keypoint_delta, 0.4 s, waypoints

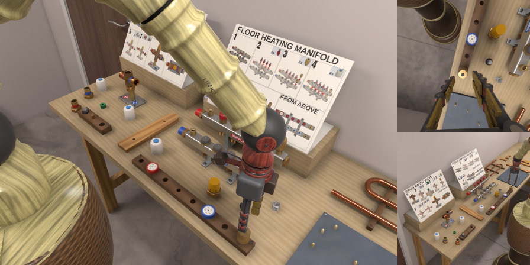R 117 629 423, 0 100 1, 43 -1 90, 47. Base. Camera 760, 0 65 76, 100 0 0

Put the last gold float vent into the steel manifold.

R498519500513500492490502501 B500500500
